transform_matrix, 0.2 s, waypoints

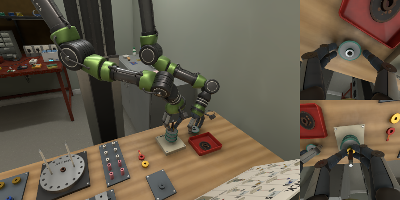R 394 245 113, 0 0 -100, 1 -100 0, 10, tips 0 -14 145, 12 13 146, -12 13 147. L 364 412 24, 0 0 -100, 35 -94 0, 63, tips 0 40 145, 12 -40 147, -12 -40 147. Base. Camera 821 -75 561, -78 37 -51, 41 91 3
right matrix: 1.000 0.010 0.004 0.394 0.010 -1.000 -0.002 0.245 0.004 0.002 -1.000 0.113; gripper: 0.010; thumb: 0.000 -0.014 0.145; index: 0.012 0.013 0.146; middle: -0.012 0.013 0.147
left matrix: 0.936 0.351 -0.004 0.364 0.351 -0.936 -0.001 0.412 -0.004 -0.001 -1.000 0.024; gripper: 0.063; thumb: 0.000 0.040 0.145; index: 0.012 -0.040 0.147; middle: -0.012 -0.040 0.147
base: 0.000 0.000 0.000

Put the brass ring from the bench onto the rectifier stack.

right matrix: 1.000 0.010 0.004 0.394 0.010 -1.000 -0.001 0.245 0.004 0.001 -1.000 0.113; gripper: 0.000; thumb: 0.000 -0.012 0.144; index: 0.012 0.011 0.145; middle: -0.012 0.011 0.146
left matrix: 0.933 0.359 0.002 0.364 0.359 -0.933 -0.007 0.413 -0.001 0.007 -1.000 0.024; gripper: 0.054; thumb: 0.000 0.035 0.146; index: 0.012 -0.035 0.147; middle: -0.012 -0.035 0.147
